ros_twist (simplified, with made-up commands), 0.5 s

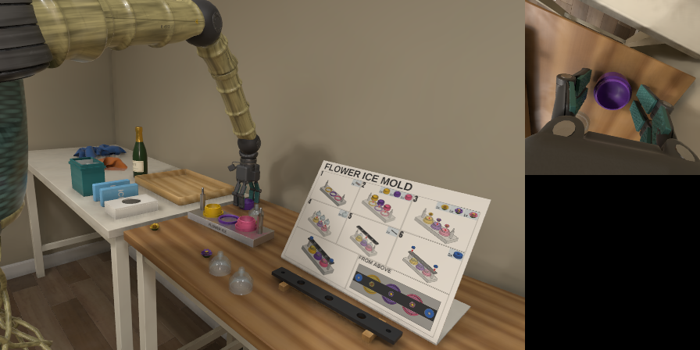R 906 -151 28, 1 0 -100, 98 -21 1, 76. Base. Camera -172 -769 451, 86 44 -25, 47 -88 6

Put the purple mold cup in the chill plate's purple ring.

twist: {linear: {x: 0.000, y: 0.001, z: 0.002}, angular: {x: 0.00, y: 0.00, z: 0.00}}
gripper: {position: 0.050}
cmd_vel: {linear: {x: 0.000, y: 0.000}, angular: {z: 0.000}}
